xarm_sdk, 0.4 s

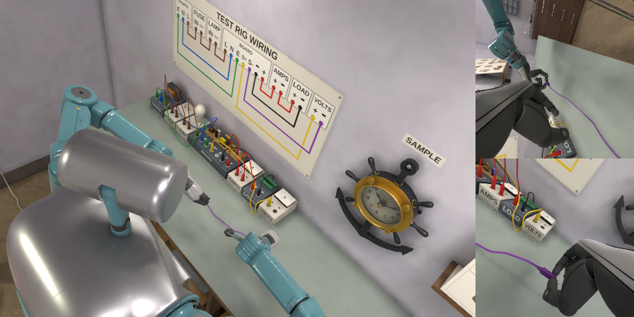R 472 -89 72, 4 10 -99, 100 -1 4, 1, tips 18 34 106, 19 56 108, 6 45 65. L 415 155 136, 56 0 -83, -1 100 0, 16, tips 15 -25 124, 15 -68 125, 6 -43 74. Base. Camera -79 -393 1136, 52 44 -73, 75 -65 13
right.set_servo_cartesian([472.2, -88.7, 71.8, 177.6, -6.0, 89.7])
right.set_gripper_position(10)
right.move_thumb(17.6, 34.3, 106.0)
right.move_index(18.5, 56.3, 107.9)
right.move_middle(6.3, 44.5, 64.6)
left.set_servo_cartesian([414.7, 154.8, 136.2, -180.0, 34.0, -179.6])
left.set_gripper_position(139)
left.move_thumb(15.0, -25.2, 124.3)
left.move_index(15.2, -68.3, 125.3)
left.move_middle(5.9, -43.4, 74.3)
base.move(0.0, 0.0, 0.0)

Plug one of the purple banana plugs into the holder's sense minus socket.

right.set_servo_cartesian([474.1, -56.4, 167.6, 180.0, -16.4, 88.6])
right.set_gripper_position(3)
right.move_thumb(17.6, 37.2, 104.8)
right.move_index(19.4, 53.4, 106.5)
right.move_middle(6.3, 44.7, 64.7)
left.set_servo_cartesian([414.6, 154.8, 136.0, -180.0, 33.9, -179.6])
left.set_gripper_position(137)
left.move_thumb(14.9, -25.0, 124.4)
left.move_index(14.9, -68.8, 125.4)
left.move_middle(5.8, -43.4, 74.2)
